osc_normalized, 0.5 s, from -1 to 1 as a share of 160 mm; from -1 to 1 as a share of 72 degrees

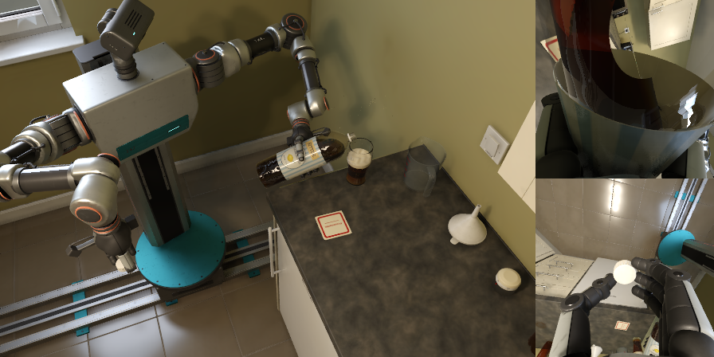R 596 -278 308, 0 0 -100, -100 1 0, 22, tips 0 -20 145, 23 18 146, 0 20 147, -23 16 146. L 501 341 140, 83 -56 -4, -16 -30 94, 59, tips 0 39 144, 23 -34 145, 0 -38 146, -23 -42 146. Base. Camera 1262 -309 1250, -54 36 -76, 59 81 -4

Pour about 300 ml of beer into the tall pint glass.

[0.000, 0.000, 0.000, 0.000, 0.000, 0.000, 0.88, 0.000, 0.000, 0.000, 0.000, 0.000, 0.000, 0.000, 0.000, 0.000, 0.000, 0.000, 0.000, -0.008, -0.018, 0.090, 0.132, -0.072, -0.001, 0.29, 0.000, 0.000, 0.000, 0.000, 0.000, 0.000, 0.000, 0.000, 0.000, 0.000, 0.000, 0.000, 0.000, 0.000, 0.000]
